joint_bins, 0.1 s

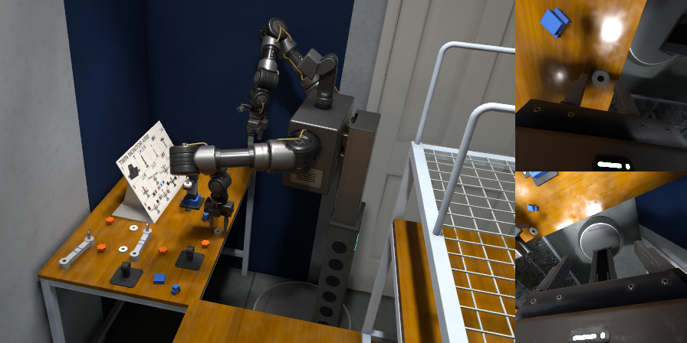R joints 134 7 -114 137 -46 19 -142, 330 -80 1083, 0 0 -100, 0 -100 0, 110. L joints 89 29 -124 127 -61 -21 -81, 364 220 831, 0 0 -100, -99 -12 0, 48. Torso joints 765. Base. Camera -217 1678 2013, 25 -83 -50, -94 -33 7

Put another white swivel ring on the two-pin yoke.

128 128 128 128 128 128 128 255 126 127 127 127 128 125 128 18 128 128 128 128
